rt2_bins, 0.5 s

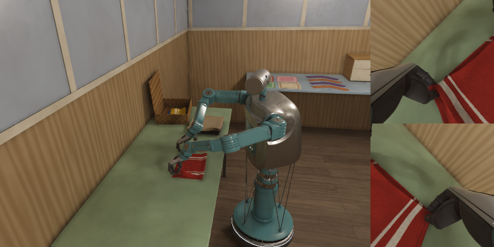R 591 -112 26, -2 1 -100, 97 -23 -2, 6, tips 15 38 123, 21 58 125, 4 59 126. L 650 131 25, -3 1 -100, -97 24 3, 2, tips 15 -40 123, 22 -56 125, 5 -59 125. Base. Camera 671 1556 1040, -6 -90 -43, -100 8 -3

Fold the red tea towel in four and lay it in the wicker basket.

0 133 127 128 127 126 128 190 128 128 129 128 126 127 128 126 128 133 127 128 127 125 128 189 128 128 128 127 124 128 127 127 127 128 128 128
